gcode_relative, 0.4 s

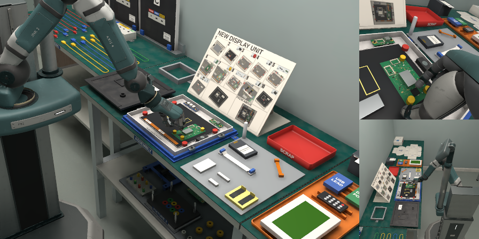R 344 449 54, -18 28 -94, 86 50 -1, 23, tips 15 21 125, 15 74 126, 6 43 74. Base. Camera 1360 -370 900, -65 54 -53, 62 79 4

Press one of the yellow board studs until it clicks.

G91 G1 X-17.7 Y-24.6 Z8.5 A-14.8 B0.0 C15.6 S70.5
M100 (thumb) -0.1 -20.6 -1.8
M100 (index) -0.2 20.5 -1.4
